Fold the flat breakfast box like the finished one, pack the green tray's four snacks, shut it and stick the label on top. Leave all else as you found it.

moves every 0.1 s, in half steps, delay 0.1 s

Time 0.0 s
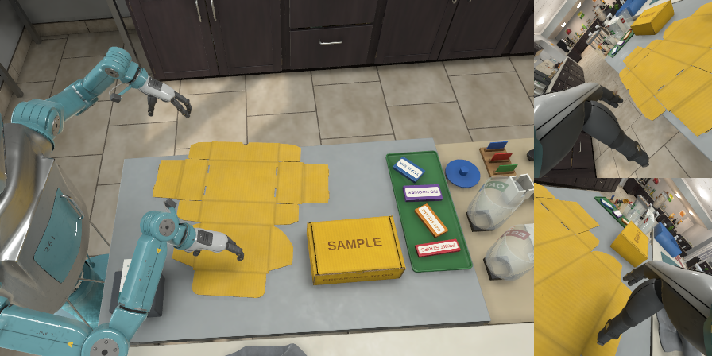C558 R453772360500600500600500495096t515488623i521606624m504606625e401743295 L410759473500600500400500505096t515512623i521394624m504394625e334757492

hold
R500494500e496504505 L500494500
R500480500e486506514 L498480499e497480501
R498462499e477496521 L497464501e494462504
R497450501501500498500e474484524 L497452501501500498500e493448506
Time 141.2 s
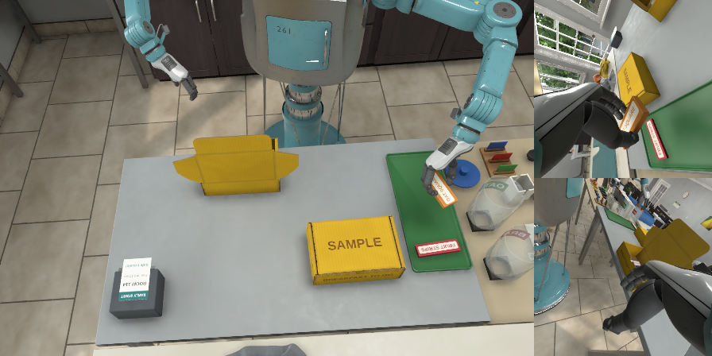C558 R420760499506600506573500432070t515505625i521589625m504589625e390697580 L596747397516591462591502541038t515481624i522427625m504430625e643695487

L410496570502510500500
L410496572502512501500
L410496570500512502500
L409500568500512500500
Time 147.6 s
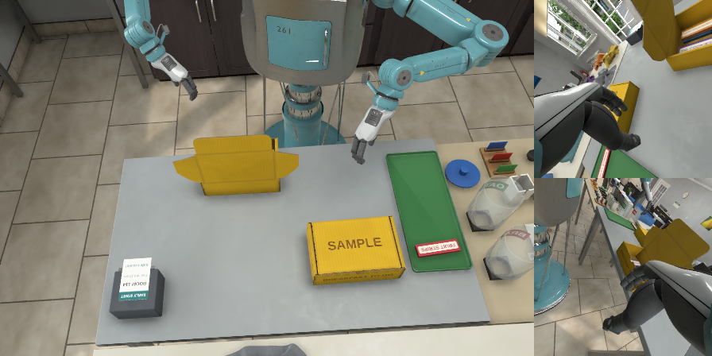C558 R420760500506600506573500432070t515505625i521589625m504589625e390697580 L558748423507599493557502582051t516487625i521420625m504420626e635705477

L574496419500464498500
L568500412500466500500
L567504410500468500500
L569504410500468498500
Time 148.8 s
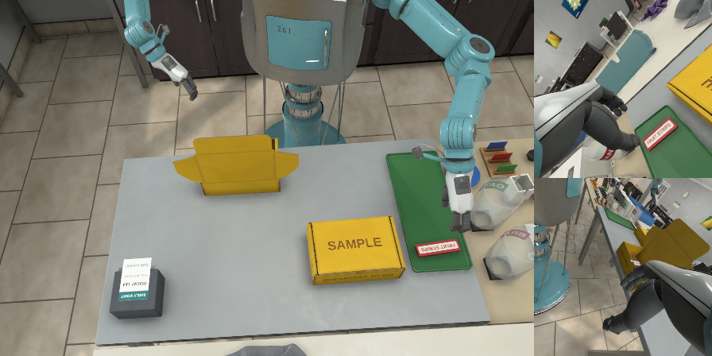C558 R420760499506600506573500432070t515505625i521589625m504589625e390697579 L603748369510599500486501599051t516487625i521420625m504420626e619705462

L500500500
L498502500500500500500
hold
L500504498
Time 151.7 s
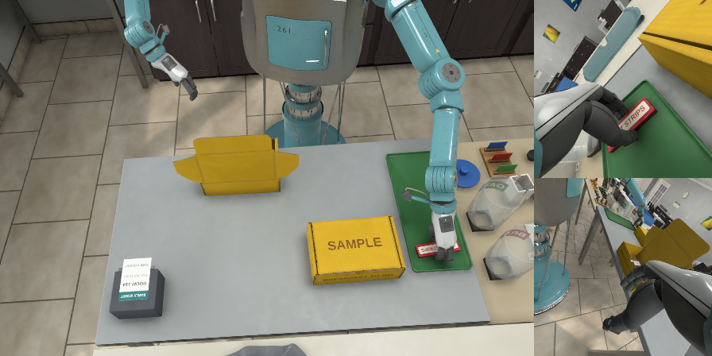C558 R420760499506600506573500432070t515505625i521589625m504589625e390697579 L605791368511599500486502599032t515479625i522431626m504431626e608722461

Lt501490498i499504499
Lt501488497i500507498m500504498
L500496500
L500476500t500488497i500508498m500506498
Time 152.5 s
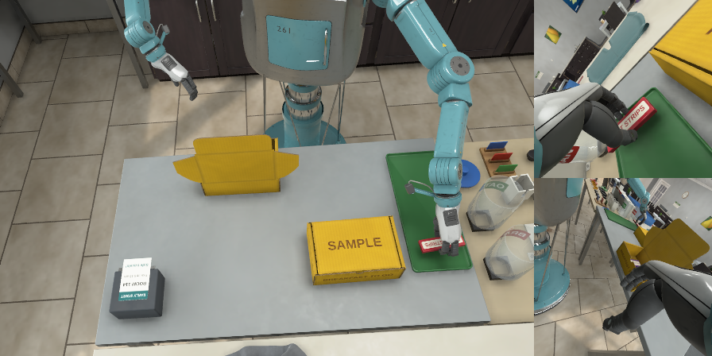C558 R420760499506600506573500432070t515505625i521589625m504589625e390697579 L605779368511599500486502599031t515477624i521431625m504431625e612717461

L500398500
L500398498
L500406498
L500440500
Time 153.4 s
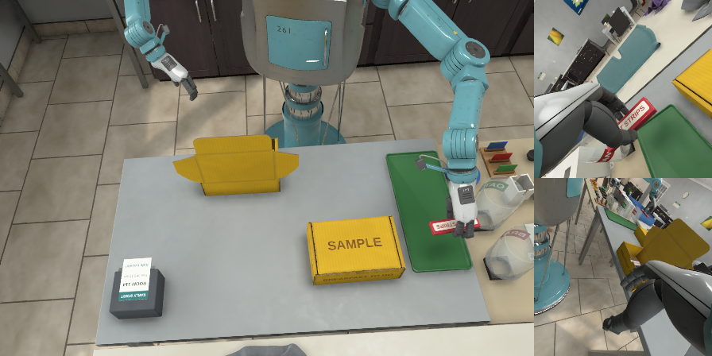C558 R420760499506600506574500432070t515505625i521589625m504589625e390697579 L604753368511599500486502599031t515477624i521431625m504431625e619707462

hold
hold
L502502500
hold
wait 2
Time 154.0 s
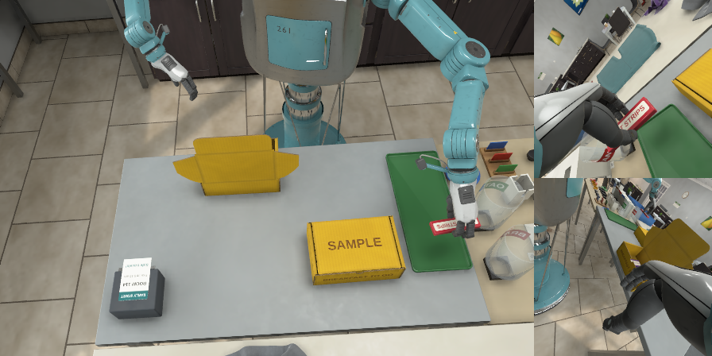C558 R420760499506600506573500432070t515505625i521589625m504589625e390697579 L605753368511599500486502599031t515477624i521431625m504431625e619707462

L486480518500508500500
L468462540500516500500
L451468565500524500500e549484536
L439486582500528500500
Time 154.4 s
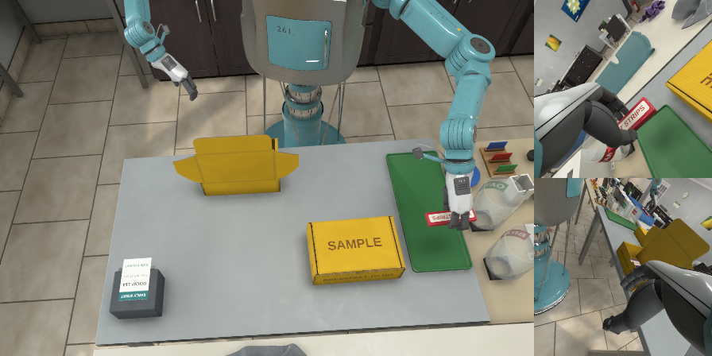C558 R420760499506600506573500432070t515505625i521589625m504589625e390697579 L600748373511599499493502600031t515477624i521431625m504431625e622706464

L433496590500532500500
L429498593502534501500
L430496594502534501500
L429496593502532501500
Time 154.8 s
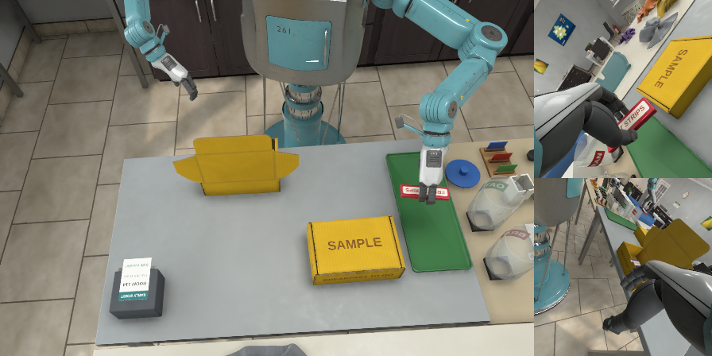C558 R420760499506600506573500432070t515505625i521589625m504589625e390697580 L585747394510599496519502598031t515477624i521431625m504431625e633704474

L431498592502532501500
L431498592502534501500
L429498591502534500500
L425502585500536500500
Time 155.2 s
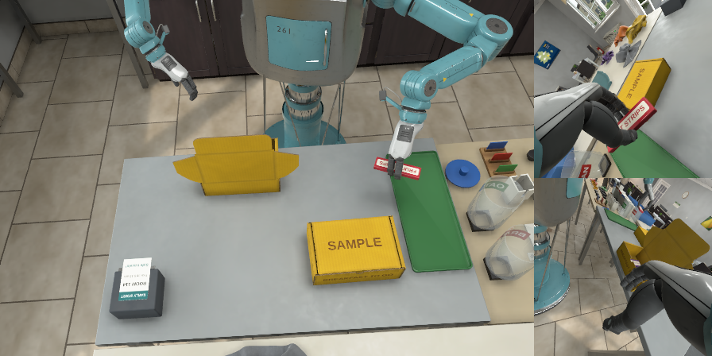C558 R420760499506600506573500432070t515505625i521589625m504589625e390697580 L572746411509599494539502592031t515477624i521431625m504431625e636703478

L418512572500538502500e492506492
L409524560502540501500e478516476
L403530549502542500500
L402534546502544500500
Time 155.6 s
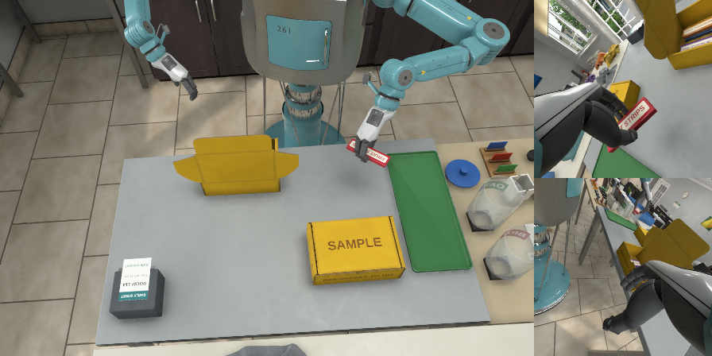C558 R420760500506600506574500432070t515505625i521589625m504589625e390697579 L554750425507599492563502578031t515477624i521431625m504431625e635705477

L403534543500544502500
L403534543500544502500
L401536544500542500500
L401536544500542500500
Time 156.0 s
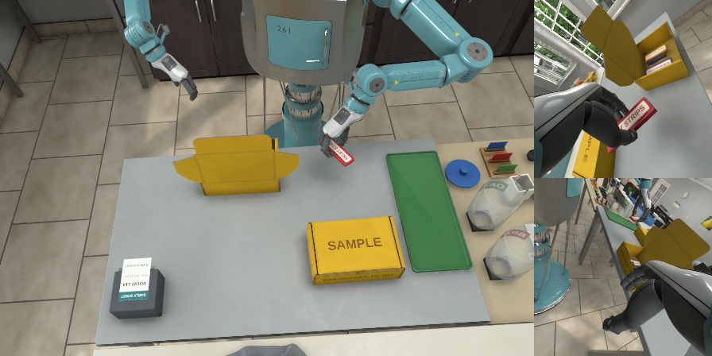C558 R420760500506600506574500432070t515505625i521589625m504589625e390697579 L531758435504599490586501551031t515477624i521431625m504431625e621715466

L400532538500542502500e429526461
L399526532500540502500
L395516516500534500500
L392508503500528500500
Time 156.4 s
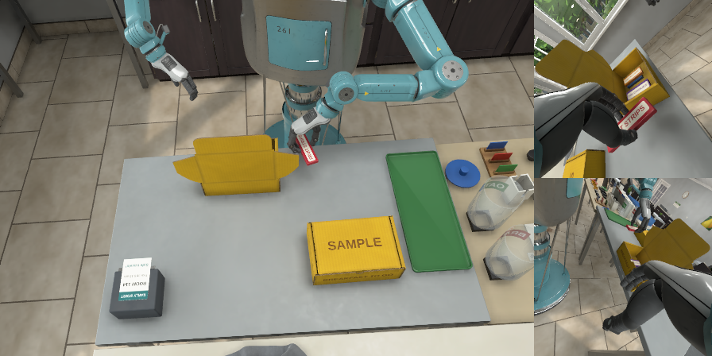C558 R420760499506600506574500432070t515505625i521589625m504589625e390697580 L509764441501599489597501525031t515477624i521431625m504431625e604720458

L388504495500526500500
L390504493500524502500
L397518491500520502500
L409536490500514500500
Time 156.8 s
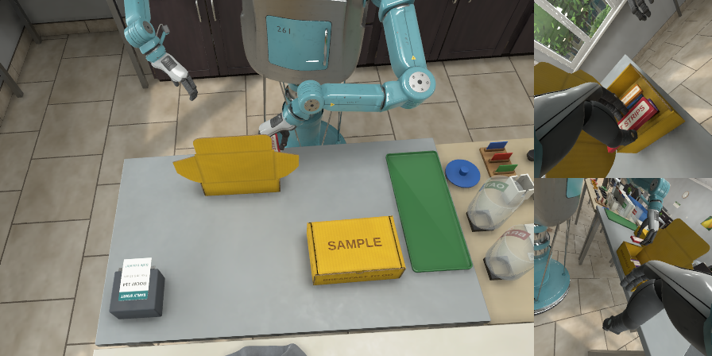C558 R420760499506600506573500432070t515505625i521589625m504589625e390697579 L486766440499599490600501508031t515477624i521431625m504431625e582721453

L429558488498508500500
L452574487
L477578489
L492572494
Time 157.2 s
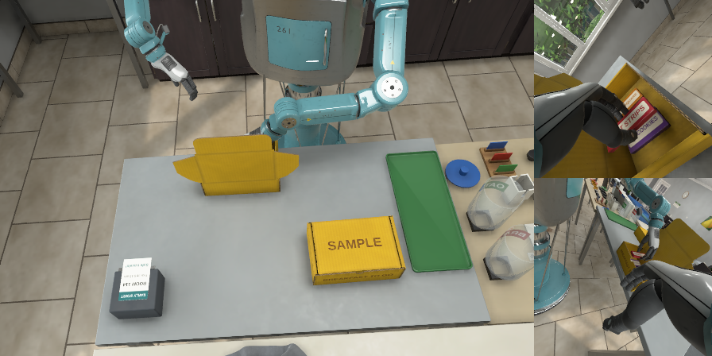C558 R420760499506600506574500432070t515505625i521589625m504589625e390697579 L475779437499599490600501504031t515477624i521431625m504431625e570727456

L501556496e494518512
L501542498t500491499i500506499m501504499
L501522498t500497500i500502500m500501500
Lt500501500i500499500m500499500
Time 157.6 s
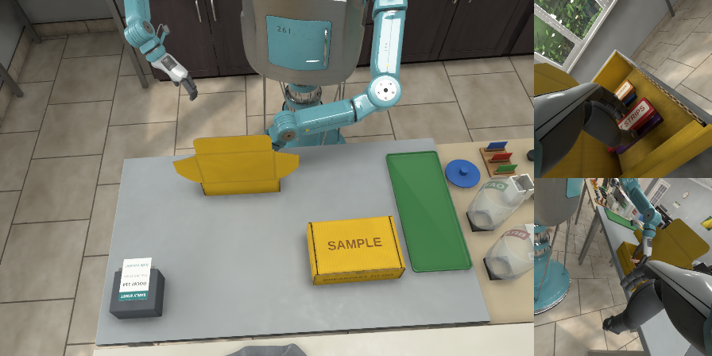C558 R420760499506600506573500432070t515505625i521589625m504589625e390697580 L475788437499599489600502504031t515478625i521432625m504431625e568729457

L502504500i500498500
Lt500501500i500498500m500498500
Lt500502500i500497500m500497500
Lt500504500i500494500m500495500
Li500494500
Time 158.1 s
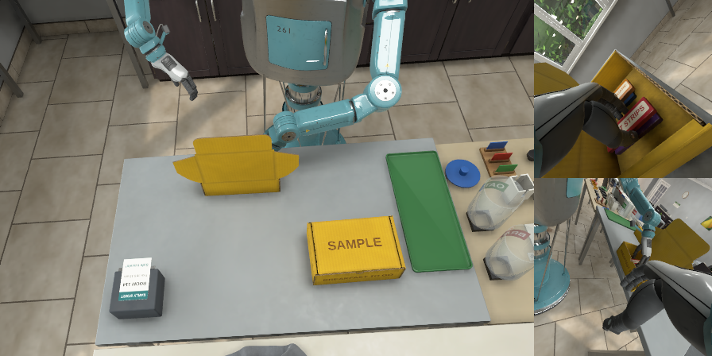C558 R420760500506600506573500432070t515505625i521589625m504589625e390697579 L475788437499599489600502504036t515480625i521429625m504429626e568730458

Lt500502500i500497500
hold
L500494502
L503466503
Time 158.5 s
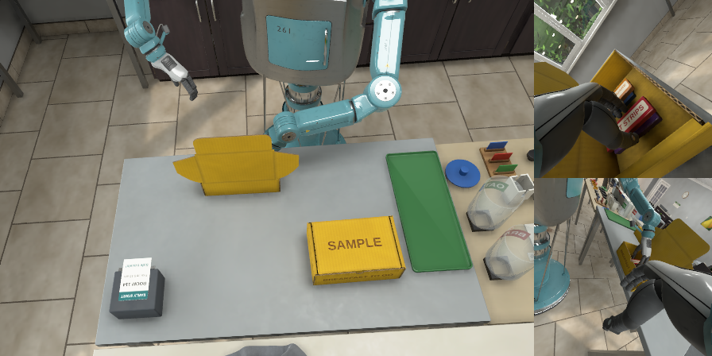C558 R420760499506600506574500432070t515505625i521589625m504589625e390697579 L475788437499599489600502504043t515483625i521424625m504425626e568730458

L508434506t500499500
L521414511
L538410514
L558422513502494500500
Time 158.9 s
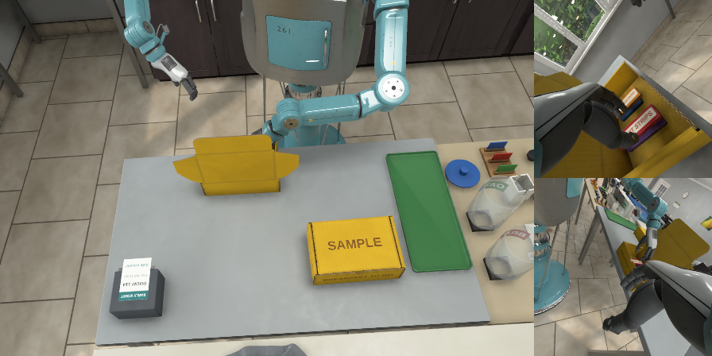C558 R420760499506600506573500432070t515505625i521589625m504589625e390697579 L478775439499599489600502504042t515482625i521424625m504425626e572726455

L576440511502488500500
L593458509500480500500e593480501
L605472508500474500500
L611480509502472500500
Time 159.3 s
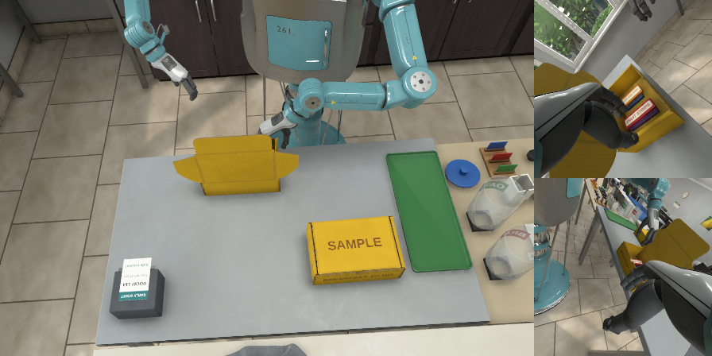C558 R420760499506600506573500432070t515505625i521589625m504589625e390697580 L495763441499599488599502515042t515482625i521424625m504425626e588721454

L605482508502474500500
L565488505502484500500
L523496503501494498500
L502500500
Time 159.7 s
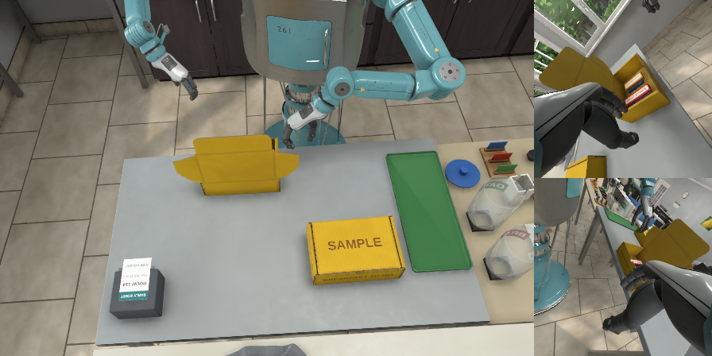C558 R420760500506600506573500432070t515505625i521589625m504589625e390697580 L512760443501599490595502530042t515482625i521424625m504425626e607719459

hold
hold
B499497502
B498488507
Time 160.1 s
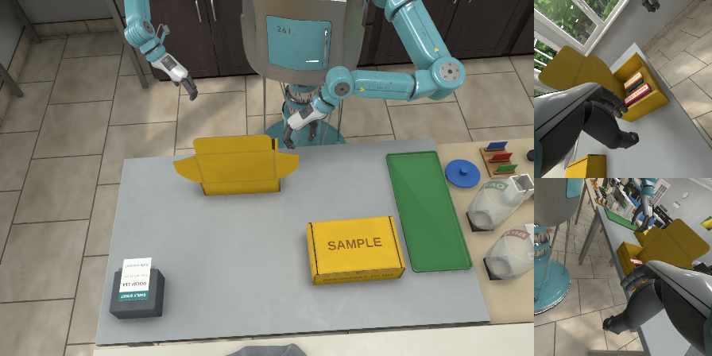C558 R420760499506600506574500432070t515505625i521589625m504589625e390697580 L512760443502599490596502530042t515482625i521424625m504425626e607718459

B496475514
B494463521
B492453527
B491446532
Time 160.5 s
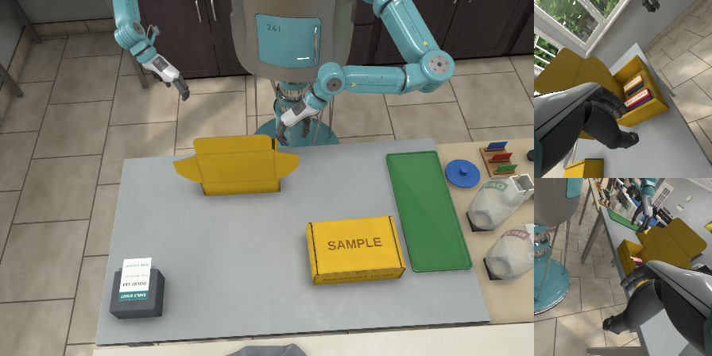C558 R411760499506600507577500436070t515505625i521589625m504589625e379697578 L506760447502599490594502534042t515482625i521424625m504425626e601718466

B491440535
B491438536
B491439536
B491442534
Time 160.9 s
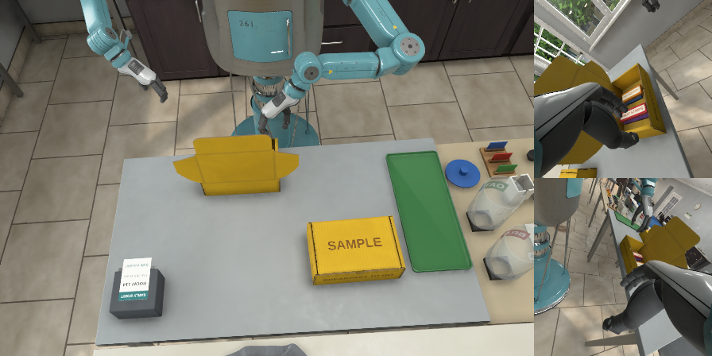C558 R392760497505600507583500445070t515505625i521589625m504589625e353697572 L492760455503599490590501544042t515482625i521424625m504425626e585718484

B492448531
B493456526
B494467520
B496479513
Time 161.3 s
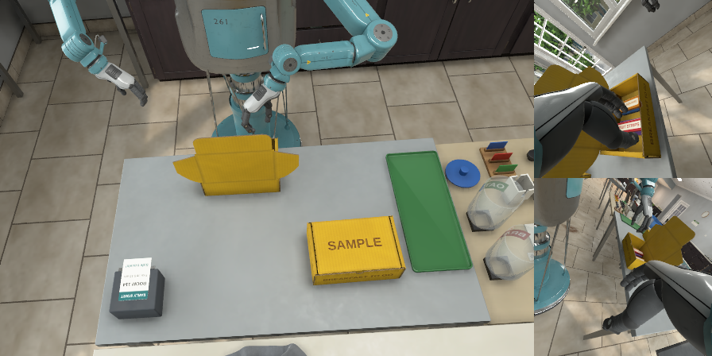C558 R375760493505600508588500453070t515505625i521589625m504589625e327697563 L479760461504599490585501552042t515482625i521424625m504425626e567718500

B499491505
hold
hold
hold
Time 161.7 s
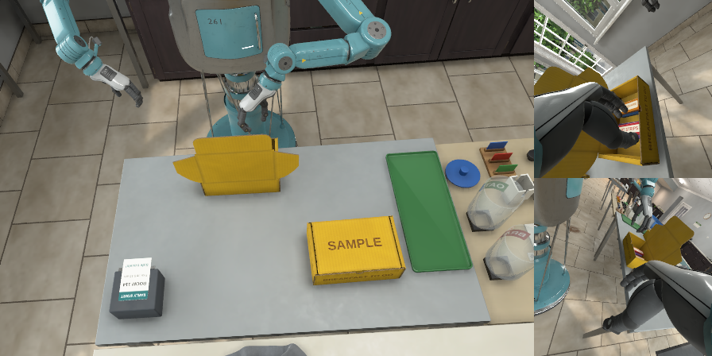C558 R374760493504600508589500453070t515505625i521589625m504589625e324697562 L478760461504599491585501553042t515482625i521424625m504425626e565718501

hold
hold
hold
hold
hold
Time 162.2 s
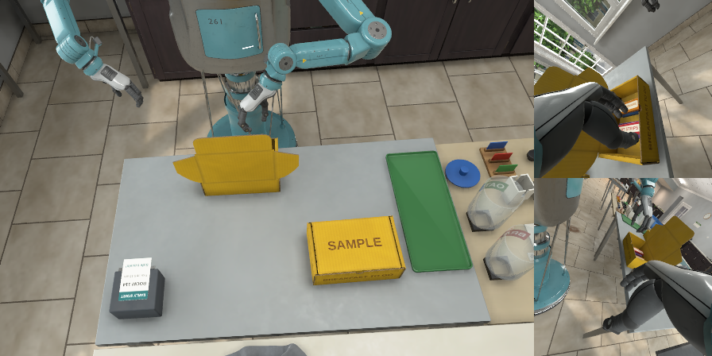C558 R374760493504600508589500453070t515505625i521589625m504589625e324697562 L478760462504599491585501553042t515482625i521424625m504425626e565718501

R498502498504502504500
R498502498508502510500
R498504496512504514500
R498504492513506518500e491480460
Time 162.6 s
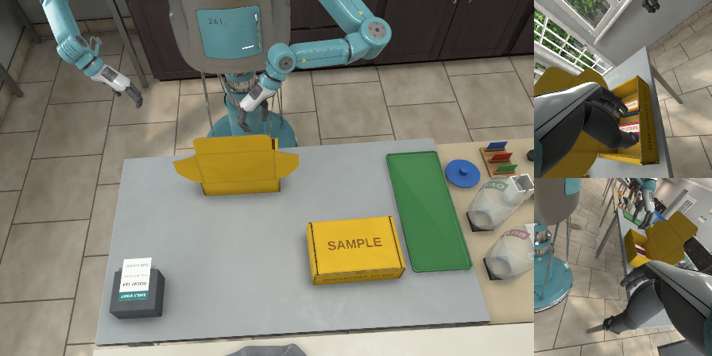C558 R374761493500599511588506453070t515505625i521589625m504589625e324697561 L478760462504599491585501553042t515482625i521424625m504425626e565718501

R498506486513508522500e494478448
R505508480513512526500e494482436
R513508474511516528500e498490430
R523508467507518526500
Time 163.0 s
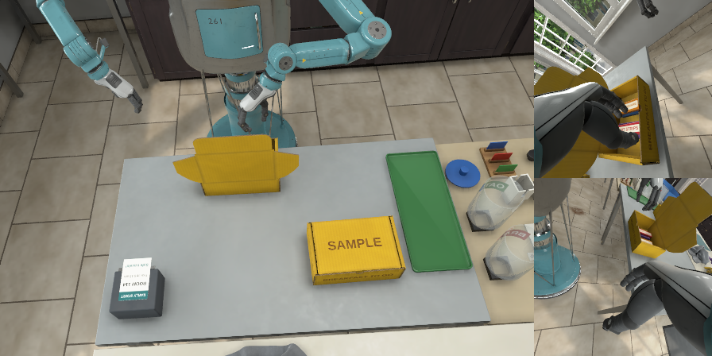C558 R374762489482596523580528447070t515505625i521589625m504589625e323692546 L478760462504599491585501553042t515482625i521424625m504425626e565718502

R535510461501520524500
R551510456495524518500e515512414 Le498500500
R568510452492528512500e521528415
R582510453488534504500e527540419
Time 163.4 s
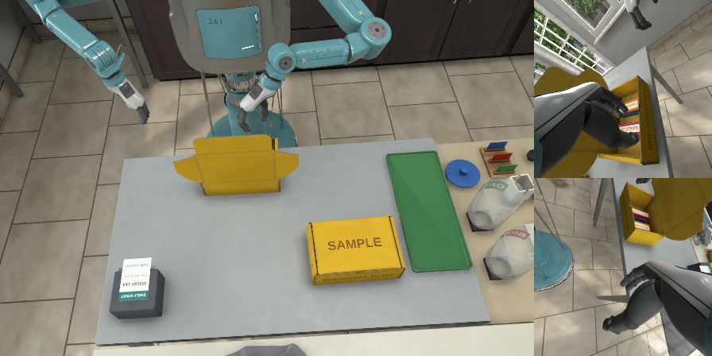C558 R384764480473593525566537434070t515505625i521589625m504589625e326695528 L478760462504599490585501553042t515482625i521424625m504425626e565719501

R594506451482536495500e532548425
R603502455480538485500e536556435
R609496459481542477500e540564443
R609488463481544469500e544566453
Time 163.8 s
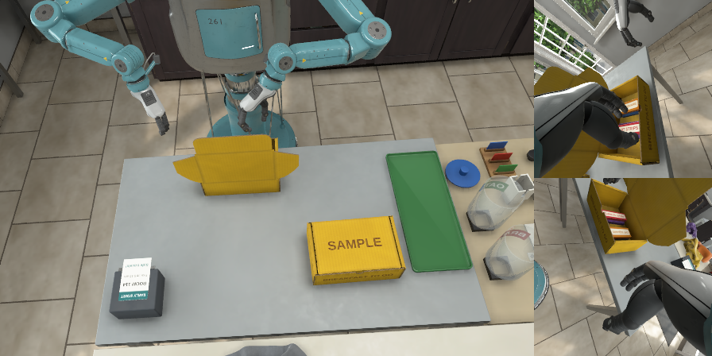C558 R405765470487597519547523415070t515505625i521589625m504589625e334707514 L478760462504599491585501553042t515482625i521424625m504425626e565719502

R603482467483542465500e541566465
R591478473487542462500e541564477
R579476476491540462500e538558485
R565476482493536464500e534552491
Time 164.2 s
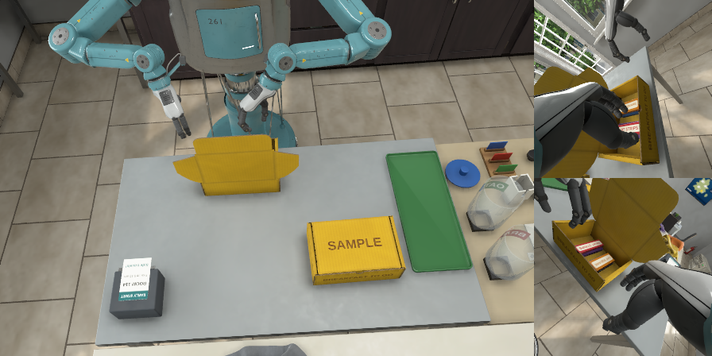C558 R424761465514598510525507403070t515505625i521589625m504589625e341717509 L478760462504599491585501553042t515482625i521424625m504425626e565719501

R550478486495530470500e528542495
R536482487497524476500e522534499
R524486491497516482500
R512494496498508490500
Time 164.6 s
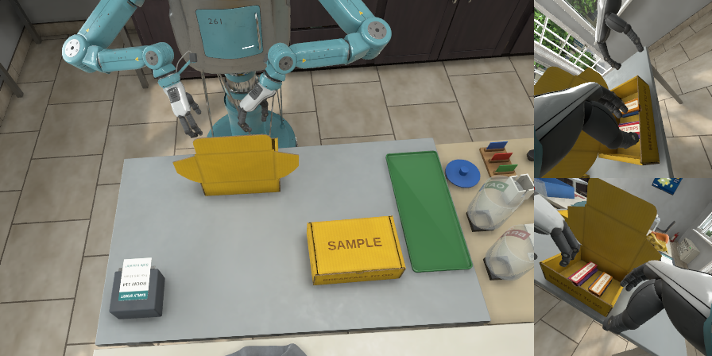C558 R435756461535594503506501400070t515505625i521589625m504589625e347726507 L478760462504599490585501553042t515482625i521424625m504425626e565719502

hold
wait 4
R500498502
hold
hold
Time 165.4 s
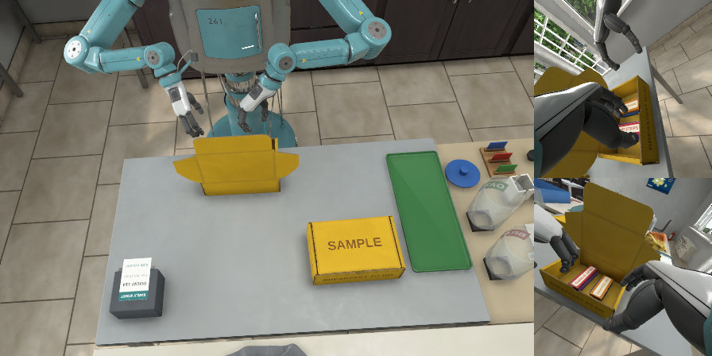C558 R436756461538593501504500400070t515505625i521589625m504589625e348727507 L478760462504599491585501553042t515482625i521424625m504425626e565719502

hold
R530520489t500503500i500496500m500496500 L497472480485494528500t500504500i500496500m500496500
R559540478t500509500i500490500m500490500 L491446460470488555500t500510500i500491500m500490500
R575548474t500511500i500488500m500488500 L494436452464486569500t500512500i500488500m500488500
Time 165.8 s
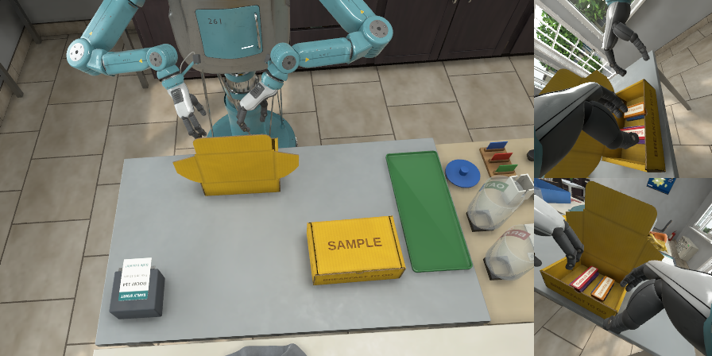C558 R440758460538593502504500400066t515506625i521586625m504587625e350729506 L477756459492598484582516555046t515484625i521422625m504422626e567719503

R569544474t500510500i500488500m500488500 L492436450464488571500
R543528483t500510500i500488500m500488500 L488436450464488569500
Rt500510500i500493500m500490500 L488438450462486569500
Rt500510500i500495500m500495500 L486440450462486571500
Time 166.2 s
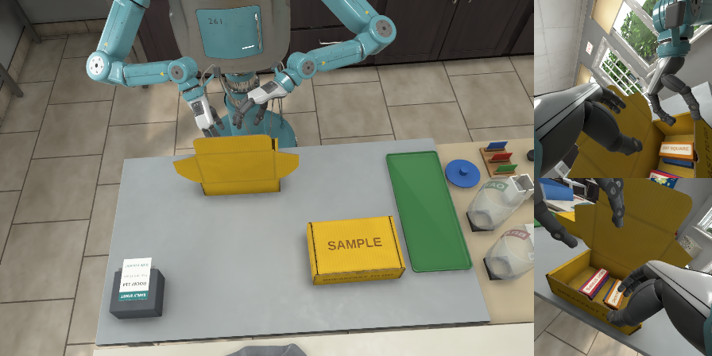C558 R451766456537593502504500400037t515519625i521571626m504571625e363736501 L473742447451576458557565551067t515494625i521412625m504412626e572728516

Rt500503499i500496499m500498499 L486444450462486571500
R500500500t501514496i500487497m500493498 L486446448464484571500
Rt500502499i500499500m500499500 L488450450466484565500
Rt501511498i500496499m500497500 L491470468479490541500
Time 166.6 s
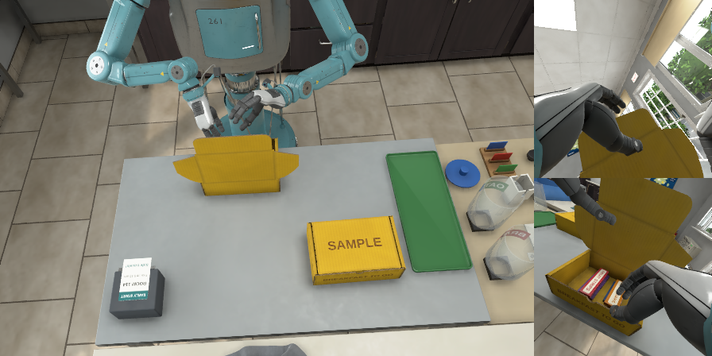C558 R451766456538593501504500400017t516531623i521561624m504564624e363736501 L469728436428531437512594533067t515494625i521411625m504412626e556750525

Rt499496502i500505502m500502501 L496490488491496516500
L500498498498498504500
hold
Ri500501500
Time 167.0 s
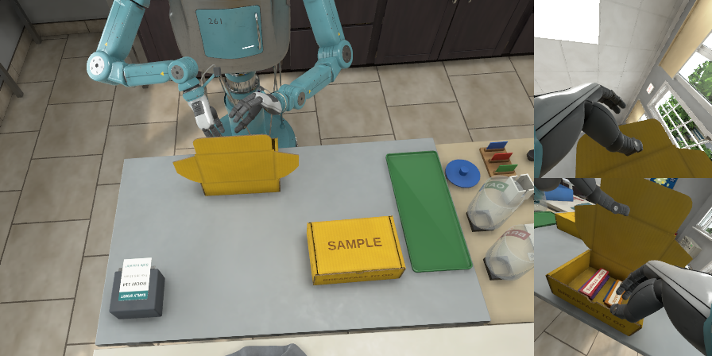C558 R451766456538593501504500400022t515528624i521566626m504566625e363737501 L469725433428517433499596526067t515494625i521411625m504412626e544756527

R506514500 L496500496
R522536501 L490498488
R530550501500502500500 L485496480
R526552503e522520505 L483496477
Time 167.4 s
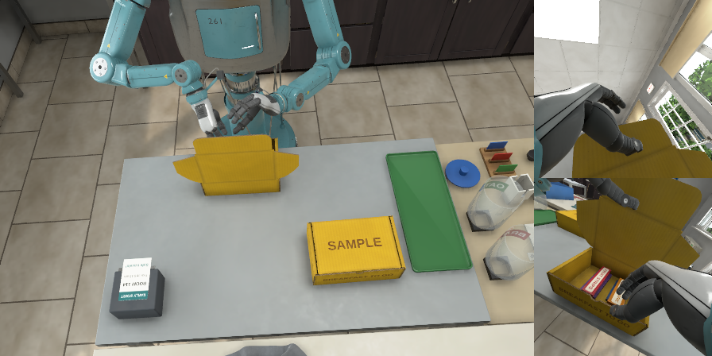C558 R454770456538593502504500400023t515528625i521566626m504566625e365738502 L467724431428517433499596527067t515494625i521411625m504412626e543756526

R516540503t500506500i500494500m500495500 L485496478
R508524500 L485496478502502500500
R502512500t500506500i500494500m500495500 L487498476504502500500
Rt500505500i500494500m500495500 L489498476506500500500
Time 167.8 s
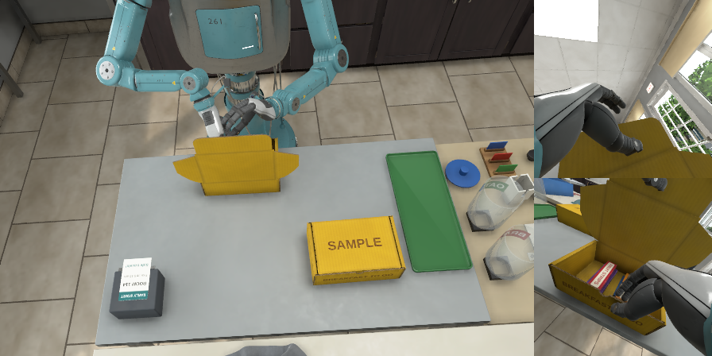C558 R457778456538593501503500400014t515533625i521561626m504562625e368742503 L464724426427518434499596527067t515494625i521411625m504412626e540755521

R500504500t500505500i500494500m500495500 L493498476510500500500
Rt500505500i500494500m500495500 L495500474512502500500
R500502500t500500499i500494500m500495500 L497498474514502500500
R500502498m500495500 L499500472516500501500
